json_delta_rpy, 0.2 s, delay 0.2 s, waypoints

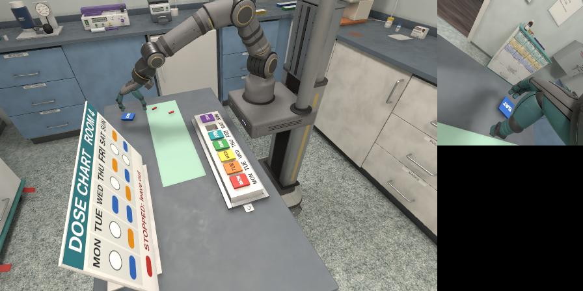R 598 46 68, 1 -1 -100, 95 -30 2, 68, tips 13 -1 104, 18 79 105, 3 80 106. Base. Camera 523 845 536, -22 -71 -67, -95 32 -2

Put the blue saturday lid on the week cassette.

{"arm": {"position": {"x": 36.4, "y": -41.1, "z": -6.9}, "rotation": {"roll": 0.0, "pitch": 0.0, "yaw": -2.0}, "grip": 0.85, "thumb": {"thumb_x": 0.0, "thumb_y": -0.7, "thumb_z": 0.1}, "index": {"index_x": 0.0, "index_y": 0.8, "index_z": -0.3}, "middle": {"middle_x": 0.0, "middle_y": -0.2, "middle_z": 0.0}}, "base": {"forward": 0.0, "left": -0.9, "turn_left": 0.0}}
